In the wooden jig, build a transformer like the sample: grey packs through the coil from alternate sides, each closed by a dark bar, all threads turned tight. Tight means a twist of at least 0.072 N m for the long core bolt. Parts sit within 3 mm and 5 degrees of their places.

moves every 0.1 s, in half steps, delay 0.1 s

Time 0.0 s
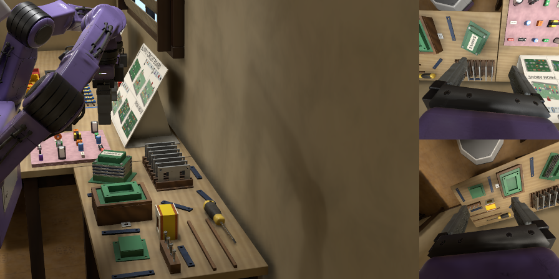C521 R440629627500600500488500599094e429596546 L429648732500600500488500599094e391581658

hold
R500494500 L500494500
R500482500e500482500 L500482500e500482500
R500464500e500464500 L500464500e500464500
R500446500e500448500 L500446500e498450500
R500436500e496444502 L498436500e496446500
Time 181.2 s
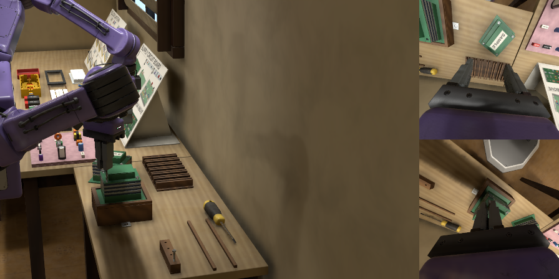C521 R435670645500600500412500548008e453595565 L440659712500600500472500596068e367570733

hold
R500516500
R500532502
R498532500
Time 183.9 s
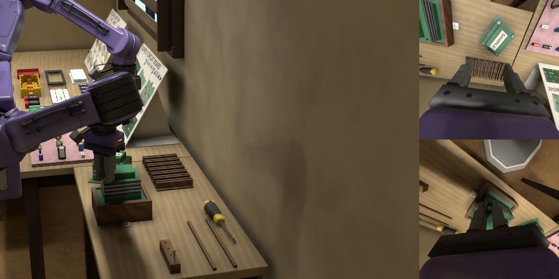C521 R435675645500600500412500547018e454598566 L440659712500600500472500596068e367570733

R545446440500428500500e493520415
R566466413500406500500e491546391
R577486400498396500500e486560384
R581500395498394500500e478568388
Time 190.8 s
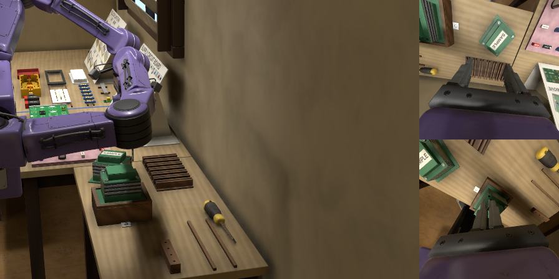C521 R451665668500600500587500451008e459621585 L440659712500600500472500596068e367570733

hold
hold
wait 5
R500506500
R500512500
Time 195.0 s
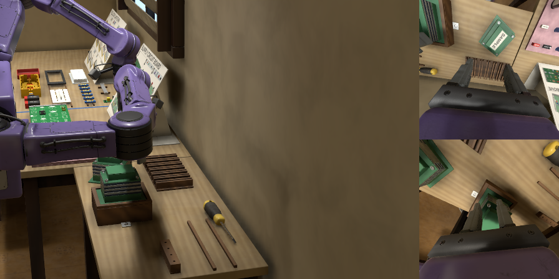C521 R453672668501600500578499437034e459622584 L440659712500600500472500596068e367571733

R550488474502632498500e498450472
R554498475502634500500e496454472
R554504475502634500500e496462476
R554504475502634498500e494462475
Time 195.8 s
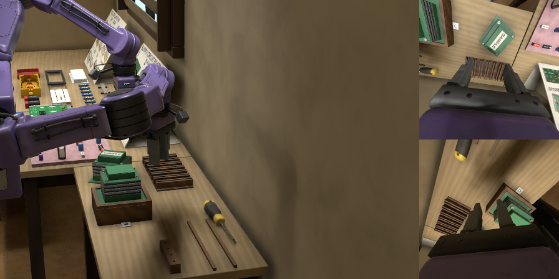C521 R471672659502600501434502425034e458608576 L440659712500600500472500596068e367570733

R552514474504634498500e493472493
R552514474504634500500e492474495
R552516474506634501500e492476497
R552516474506634501500e492478501
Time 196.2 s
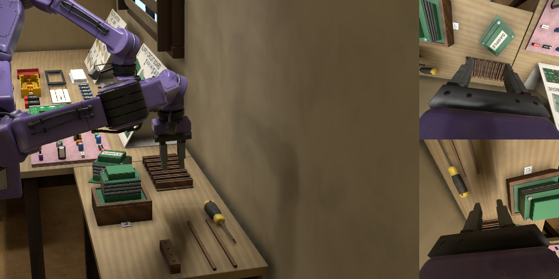C521 R480674655503600501400503497034e456604575 L440659712500600500472500596068e367570733

R552516474506632499500e492478503
R552518476506632499500e493480507
R550520476506634501500e493482511
R550520476506634501500e493484513
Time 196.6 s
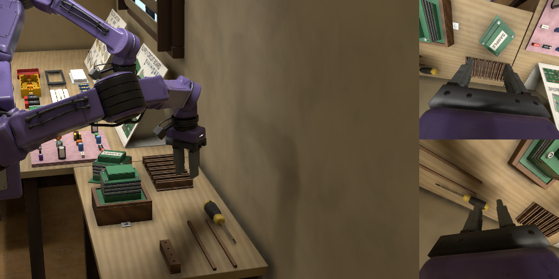C521 R490678651504600501429502571034e455600576 L440659712500600500472500596068e367570733

R550522476506634501500e495490516
R550522476508634499500e494488518
R550524476508634499500e494492520
R548528476508634501500e496496522
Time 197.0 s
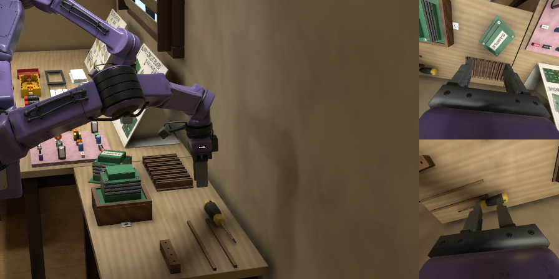C521 R498682647505600502504498600034e454598579 L440659712500600500472500596068e367570733

R546530478508632501500e498502524
R544534480508632501500e498504528
R538538483508626499500e498506528
R525542486506598499500
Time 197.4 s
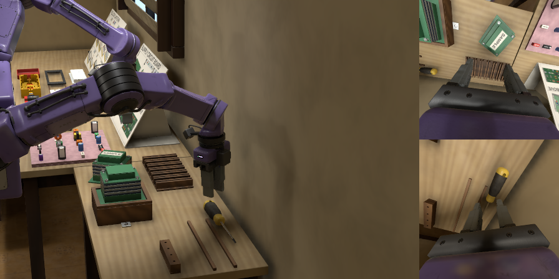C521 R507687643506600502575495566034e454599584 L440659712500600500472500596068e367570733

R513542493504564498500
R504532496502530500500
R502516500502512500500
hold
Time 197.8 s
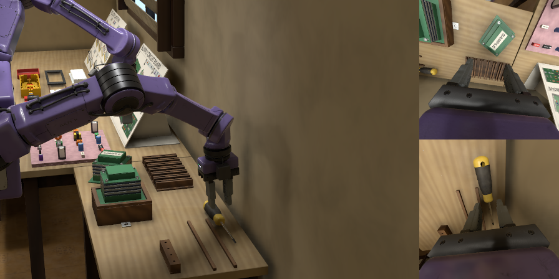C521 R509694642506600502594493533034e454601586 L440659712500600500472500596068e367570733

hold
hold
R500520500497500506500
R500540502497500512500
R500558502497500512500
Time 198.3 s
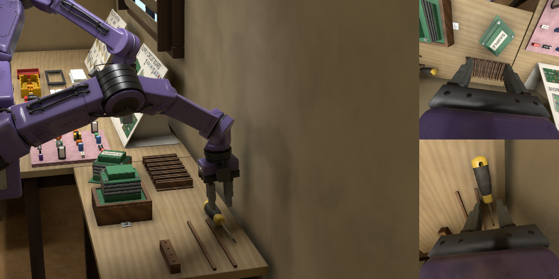C521 R509696642505600501594495532034e455604588 L440659712500600500472500596068e367570733

R502560502497498508500
R500548500
R500530500
R500514500
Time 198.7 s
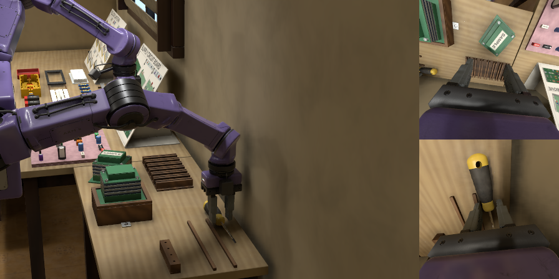C521 R509705642500600500594500533034e456611590 L440659712500600500472500596068e367570733

hold
hold
hold
R500508500500500500466
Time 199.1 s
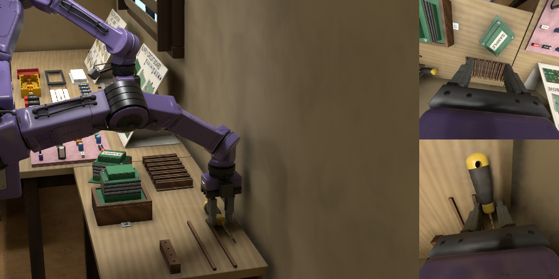C521 R509705642500600500594500533034e456611591 L440659712500600500472500596068e367570733

hold
hold
hold
hold
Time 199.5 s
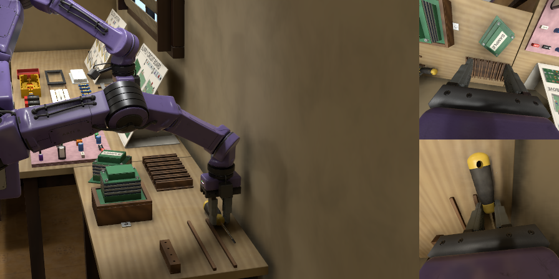C521 R509705642499600500594501533026e456611591 L440659711500600500472500596068e367570733

hold
R504482502502500498500 L508480483500500500486
R502454504508502501500e498472472 L511458463
R489414509530502507500 L517430437
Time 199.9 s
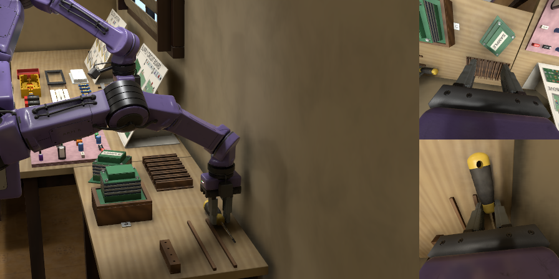C521 R509703642500600501594500533026e456609589 L441656709500600500472500596054e367569731

R469388511551502514500 L517414419
R448378518567502520500 L518404405e514476455
R430380522572502522500 L521404401e524492474
R413390527574502522500 L523406402e530496476
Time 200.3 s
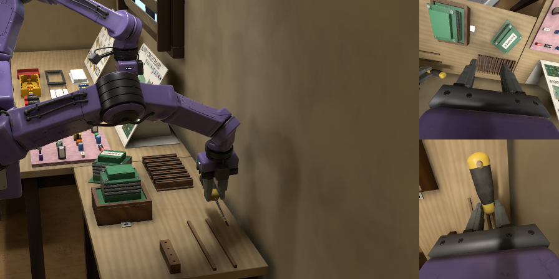C521 R502684645491593535595498531026e455601568 L445640694500600501472500596054e369565724

R401396530574502524500 L524408404e533492463
R389402527574500524500 L523408400e538492455
R384406524574500524500 L523410396e539490443
R382412522574500524500 L523414394e538488431
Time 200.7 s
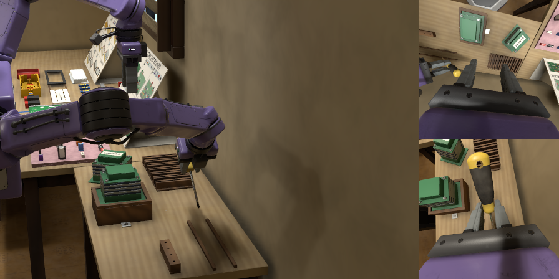C521 R484667650480568571596498529026e450604544 L449624677500600500472500596054e375563716

R382414522574500524500 L525422392e537488417
R384414518574500524500 L526442388e542494411
R388414514572500522500 L526466390e541502415
R409424510561500519500 L519506417
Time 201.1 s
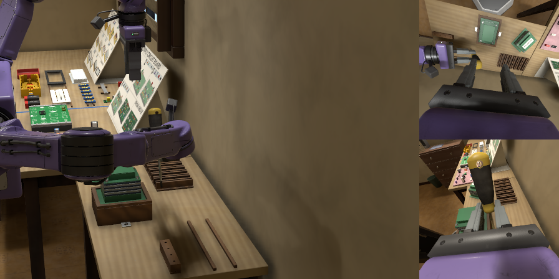C521 R463652653473528592596499528026e444618528 L454613657500600500472499596054e382562701

R431438506547500514500 L512534455
R461462505529500509500 L505538486
hold
R494494501506500503500
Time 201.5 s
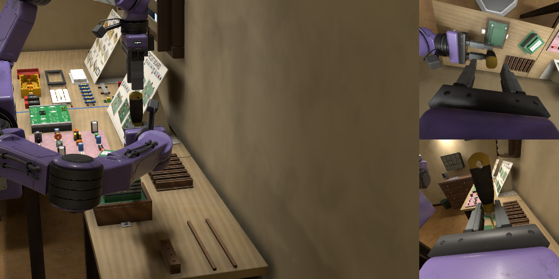C521 R455644654472506596596499528026e441626523 L455618651500600500472500596054e385563697

hold
hold
hold
R500500502
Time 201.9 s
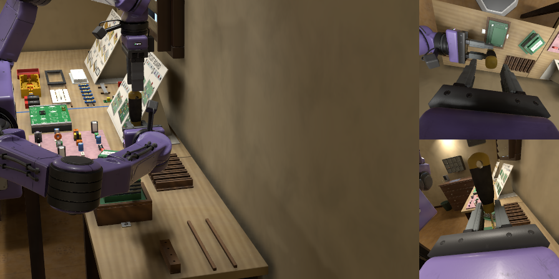C521 R454644653472505596596500528026e441626523 L455618651500600500472500596054e385563698

hold
hold
hold
L497518506494500497500
L495538512490500495500
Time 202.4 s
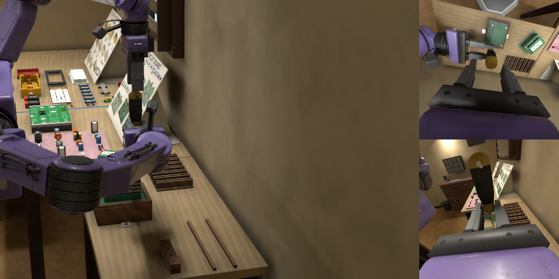C521 R454644654472505596596500528026e441626523 L455618651500600500472500596054e385563698

L495558510
L498568504
L500570498e515510513
L502564496
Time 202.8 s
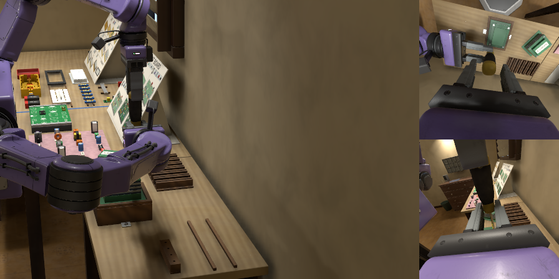C521 R454644654472506596596500528026e441626523 L454628653502600496472505596054e385564702

L500548498
L500532500
hold
L500506500
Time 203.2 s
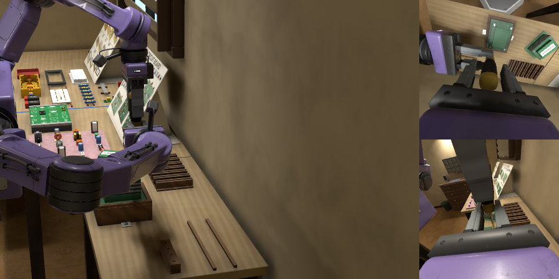C521 R454644654472505596596500528026e441626523 L455636652502600496472505596054e387565703

hold
hold
L500500500500500498460
L498500500500500498460
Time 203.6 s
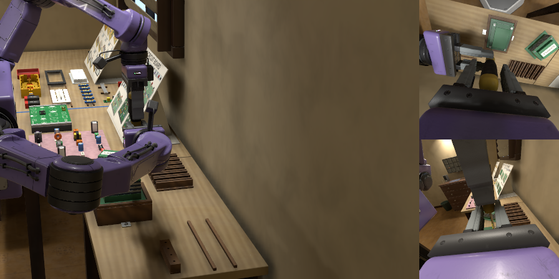C521 R454644654472505596596500528026e441626523 L455637652502600496472504596049e387565703

L498498500500500500466
hold
R500500500500500500540
R500500500500500500540 L500500500498502500500
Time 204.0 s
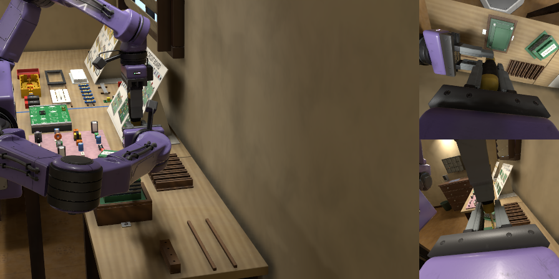C521 R454644654473506596596500527027e441626523 L455637652502600496472504596031e387565703

R500500500500500500540
R500500500500500500528
hold
hold
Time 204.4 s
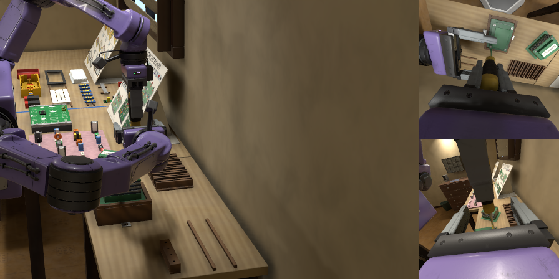C521 R455644654473506596596500527094e441626523 L455637652502600495473505596031e387565703

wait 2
R504498480 L500502498502480502500
R510500459 L500506498504456502500
R512510433 L500512496506426504500
R507528420502498500500 L499516494506412504500
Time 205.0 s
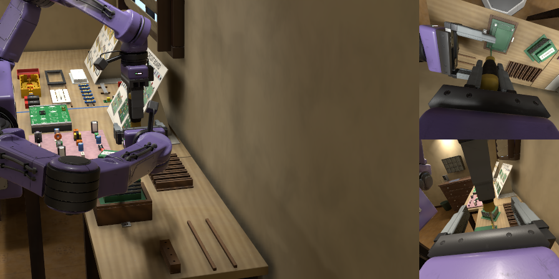C521 R456644650473506596596500527094e437626519 L455637652502600497458504591031e386563699

R494556429504498502500 L500520496506424504500e492492453
R481582446506498503500 L500522498504446502500
R473598462506500503500 L500516502
R471598469506500501500 L500508504500488500500
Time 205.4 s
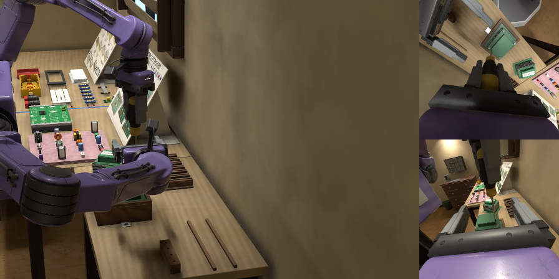C521 R454654638472503596596500528094e431630514 L455641651500600500424500565031e385562692

R474584474504500500500
R480564480
R487536487
R494516496
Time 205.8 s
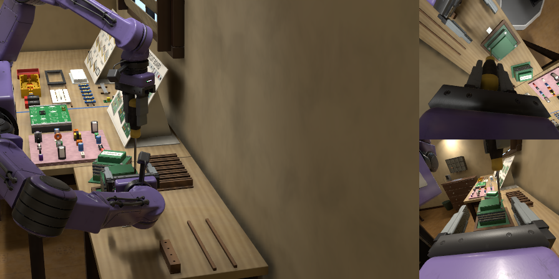C521 R450668633473500596596500527094e429633513 L455641652500600499422501563031e385562692

hold
hold
hold
hold
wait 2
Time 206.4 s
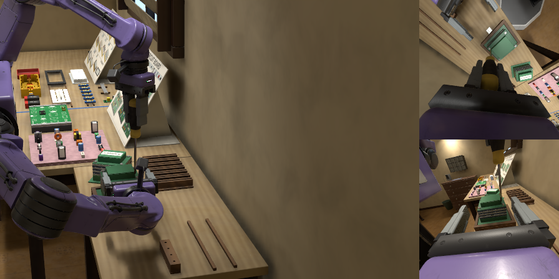C521 R450669633473501596596500527094e429633513 L455641652500600499422501563030e385562692

hold
L504504498
L506508497
L506514497
L506520499500504500500
L504520498498520498500
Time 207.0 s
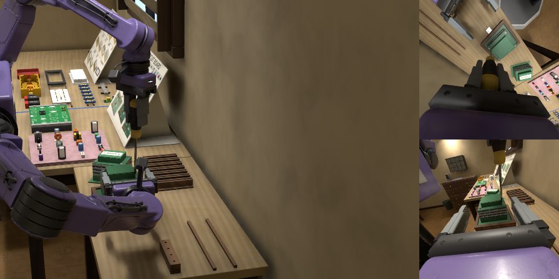C521 R450669633472501596596499528094e429633513 L455642651499600501422499563030e386563691

L504520498498544498500
L502520498498576498500
L500520498498600500500e528522551
L498504498498614500500e529526557
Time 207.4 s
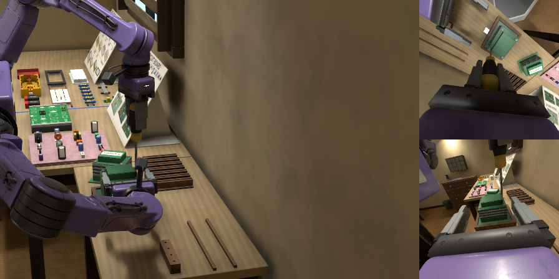C521 R450669633473501596596500527094e429633513 L456644651500600501452499588031e389565696

L496502498498620500500
L496502498498620500500
L496502500498622502500e533536557
L496502500498620502500
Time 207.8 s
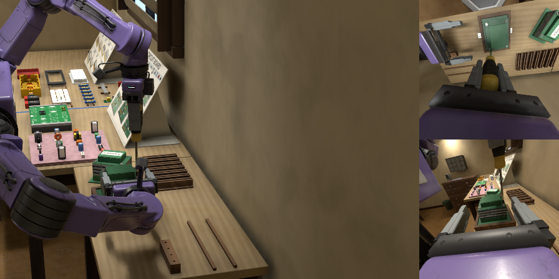C521 R450669633473501596596500527094e429633513 L455644651501600501523499597030e394570705

L496502502498614502500
L496502502498580502500
L498502502498542502500
L498502500
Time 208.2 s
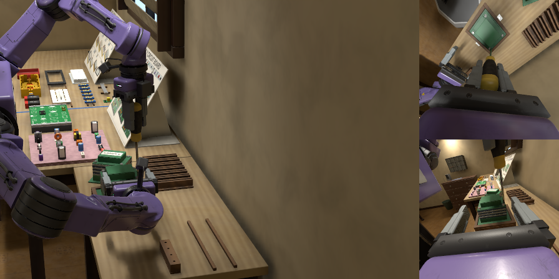C521 R450669633473501596596500527094e429633513 L454644651501600500569499573030e397574711

hold
hold
L498494500e502504502
L498486498500492502500e498500500
L498484498500454502500e487484485
